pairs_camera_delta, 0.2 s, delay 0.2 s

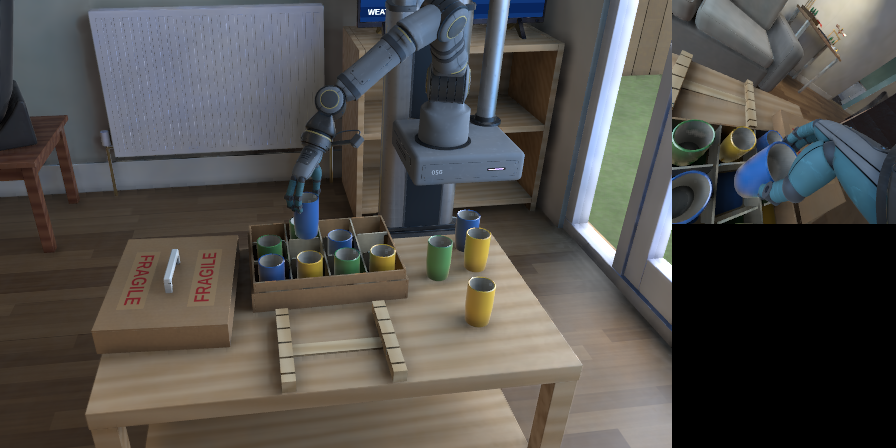R -64 -46 1328, 0 87 49, -59 40 -70, 47, tips 13 9 105, 18 68 106, 3 68 106. Base. Camera 1256, 0 -87 -49

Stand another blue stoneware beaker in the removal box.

position x=-3 y=-1 z=+4 rotation rx=-0.1 ry=+0.2 rz=+0.0 grip=-15 thumb thumb_x=+1 thumb_y=+17 thumb_z=-2 index index_x=-1 index_y=-12 index_z=-1 middle middle_x=+0 middle_y=-6 middle_z=-1 | base forward=+0 left=+0 turn_left=+0.0
